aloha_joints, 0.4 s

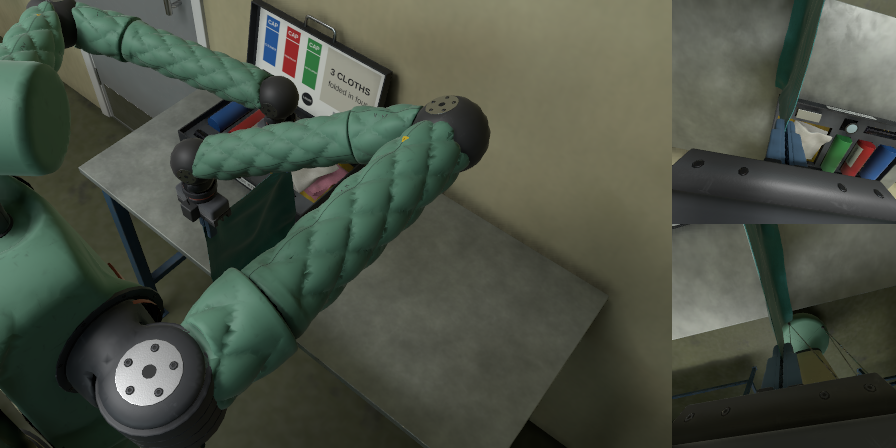R joints 98 8 -116 125 83 -67 118, 442 133 230, 0 -3 -100, 0 -100 3, 2. L joints 79 45 -93 116 75 -81 -107, 683 131 239, 5 -4 -100, 0 100 -4, 2. Torso joints 885. Base. Camera -34 -569 1317, 49 37 -79, 64 -77 3
[1.381, 0.777, -1.624, 2.023, 1.316, -1.413, -1.874, 0.02, 1.711, 0.135, -2.017, 2.188, 1.443, -1.173, 2.052, 0.02, 0.885, 0.000, 0.000, 0.000]

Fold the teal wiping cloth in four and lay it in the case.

[1.341, 0.834, -1.635, 2.016, 1.289, -1.361, -1.928, 0.04, 1.673, 0.062, -2.037, 2.118, 1.423, -1.166, 2.065, 0.04, 0.886, 0.000, 0.000, 0.000]
